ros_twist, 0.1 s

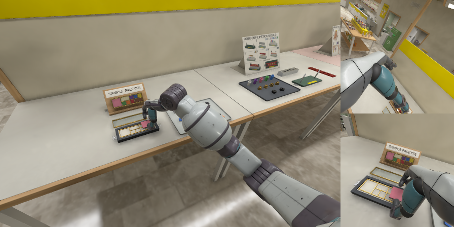R 760 -135 41, 0 33 -94, 100 2 0, 29, tips 24 24 133, 25 92 135, 9 54 92. L 620 100 581, 76 -48 -44, -53 -85 0, 119, tips 21 14 152, 30 -130 154, 6 -130 154. Head -23 40. Camera 210 -33 564, 70 -30 -64, -39 -92 0

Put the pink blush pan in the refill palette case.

right_twist: {linear: {x: 0.014, y: 0.012, z: -0.028}, angular: {x: 0.00, y: 0.00, z: 0.00}}
right_gripper: {position: 0.029}
right_thumb: {thumb_x: 0.000, thumb_y: 0.000, thumb_z: 0.000}
right_index: {index_x: 0.000, index_y: 0.000, index_z: 0.000}
right_middle: {middle_x: 0.000, middle_y: 0.000, middle_z: 0.000}
left_twist: {linear: {x: 0.000, y: 0.001, z: 0.000}, angular: {x: 0.00, y: 0.00, z: 0.00}}
left_gripper: {position: 0.119}
left_thumb: {thumb_x: 0.000, thumb_y: 0.000, thumb_z: 0.000}
left_index: {index_x: 0.000, index_y: 0.000, index_z: 0.000}
left_middle: {middle_x: 0.000, middle_y: 0.000, middle_z: 0.000}
head: {pan: 0.00, tilt: 0.00}
